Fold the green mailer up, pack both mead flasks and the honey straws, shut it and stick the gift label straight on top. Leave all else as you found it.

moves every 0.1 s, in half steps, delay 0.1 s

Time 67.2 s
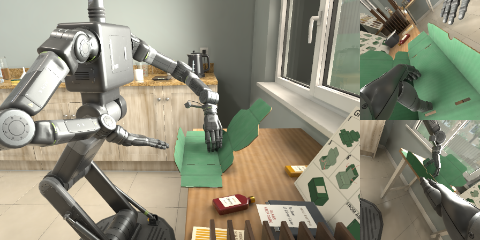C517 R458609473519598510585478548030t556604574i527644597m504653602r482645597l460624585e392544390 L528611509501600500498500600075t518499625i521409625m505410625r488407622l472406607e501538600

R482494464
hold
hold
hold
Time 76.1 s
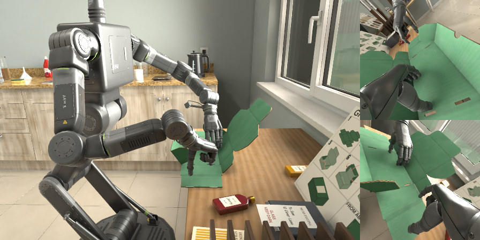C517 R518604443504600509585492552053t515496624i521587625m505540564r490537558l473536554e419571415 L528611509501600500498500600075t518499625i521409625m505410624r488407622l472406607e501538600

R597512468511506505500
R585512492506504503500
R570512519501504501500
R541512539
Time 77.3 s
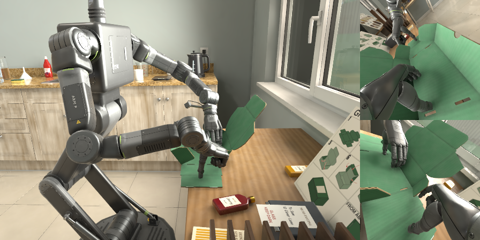C517 R523609449500599516583492554053t515496624i521587626m505540564r490537558l473536554e429572419 L528611509501600500498500600075t518499625i521409625m505410625r488407622l474405607e501538600

R489474553491476495500
R503476558490480493500i500501500
R514478560491486492500i499503499
R524484553493492493500i498505498
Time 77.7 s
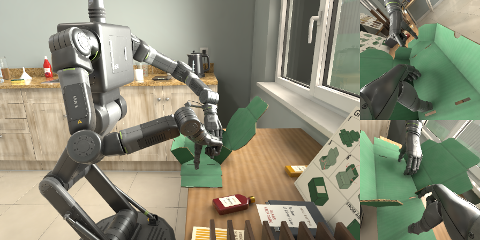C517 R520604459503600509573492567051t515496624i522585626m505540564r490537558l473536554e429572419 L528611509501600500498500600075t519499625i521409625m505410625r488407622l473406607e501538600

R534494540494496494500i497507498
R540502530i498507498
R536512526499500499500i499506500
R510508510i501502501
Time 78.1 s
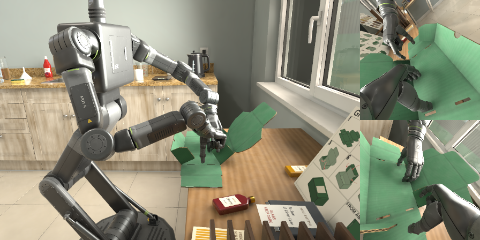C517 R528604468506600506571492570054t515496624i519591624m505540564r490537558l473536554e437573425 L528611509501600500498500600075t519499625i521409625m505410625r488407622l472406607e501538600

R474496484i503496502
R451484453500504500500i505491503
R447484434500510500500i505490502
R454486423500516500500i501495501e438488452
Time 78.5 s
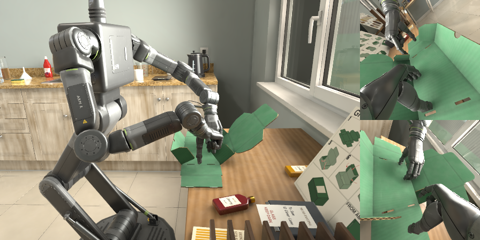C517 R521602462507600505573492568052t515496624i523586627m505540564r490537558l473536554e432573422 L528611509501600500498500600075t519499625i521409625m505410625r488407622l472406607e501538600

R460486418501520501500i498501499
R470490433500516503500i497504499
R486496465i498504499
hold
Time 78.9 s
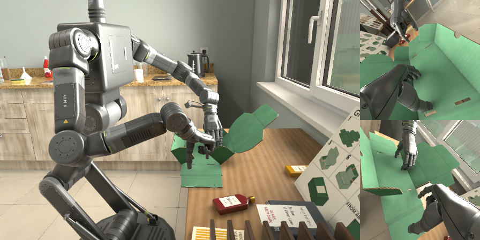C517 R513600447507600505580492559052t515496624i522586626m505540564r490537558l473536554e419570413 L528611509501600500498500600075t518499625i521409625m505410625r488407622l472406607e501538600

R504500501500500500500
hold
hold
R480504495504512490500
R456508491511522480500
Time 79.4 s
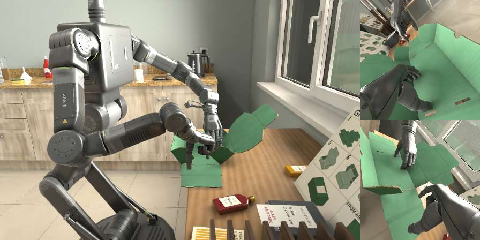C517 R513599447508600505581491559052t515496624i521587626m505540564r490537558l473536554e416571413 L528611509501600500498500600075t519499625i521409625m505410625r488407622l472406607e501538600

R442512489513524474500e377516546
R442512489512526473500e377514563
R445514489511526474500e383502563
R447518489511526474500e390488553
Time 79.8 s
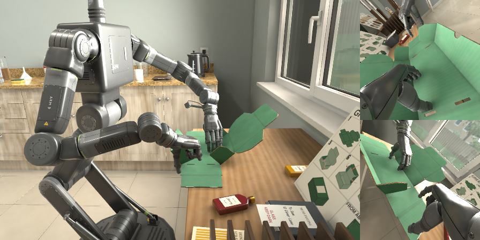C517 R504601445524596511586473544052t515496624i521587626m505540564r490537558l473536554e397573420 L528611509501600500498500600075t518499625i521409625m505410625r488407622l472406607e501538600

R452524490511524471500
R452530490509524470500
R454534490508524471500e426454491
R460538493508522471500
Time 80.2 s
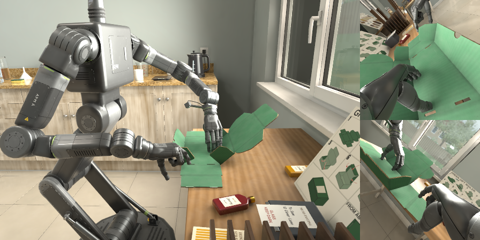C517 R493605443545588512584453526052t515496624i521587626m505540564r490537558l473536554e375568429 L528611509501600500498500600075t518499625i521409625m505410625r488407622l472406607e501538600

R466542492506520473500
R467544485504520476500
R471554487502518477500
R486574492502512483500
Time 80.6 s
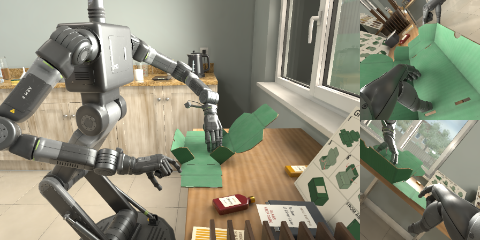C517 R486614441563578508577437511052t515496624i521587626m505540564r490537558l473536554e372557412 L528611509501600500498500600075t518499625i521409625m505410624r488407622l472406607e501538600

R508576497501508487500
R541548497
R554510499
R541472497
